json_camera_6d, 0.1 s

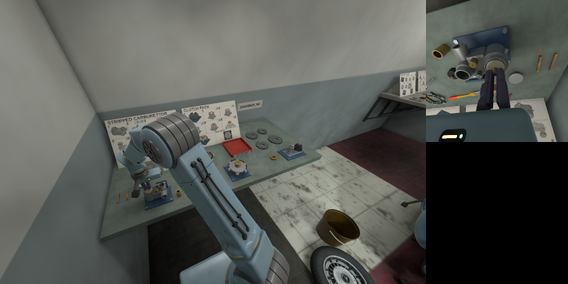R -309 209 658, -1 80 60, -92 24 -32, 6. Camera 1468, 0 -80 -60
{"arm": {"position": [-0.309, 0.209, 0.658], "rotation": [0.399, 0.555, -0.730, -0.917, 0.237, -0.321], "gripper": 0.006}}

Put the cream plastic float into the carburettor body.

{"arm": {"position": [-0.309, 0.213, 0.661], "rotation": [0.399, 0.554, -0.731, -0.917, 0.237, -0.321], "gripper": 0.000}}
